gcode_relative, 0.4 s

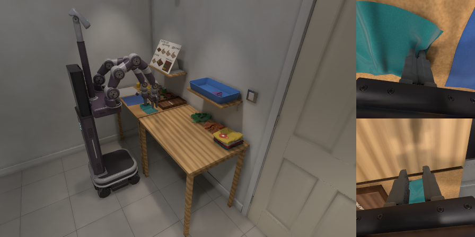R 424 -198 123, 1 10 -99, -100 1 -1, 27. L 459 88 23, -1 -1 -100, 12 99 -1, 4. Base. Camera -308 -1673 951, 48 72 -50, 84 -55 2

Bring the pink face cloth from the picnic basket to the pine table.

T2 G91 G1 X-0.7 Y-35.5 Z36.1 A0.7 B-0.2 C1.6 S4.2
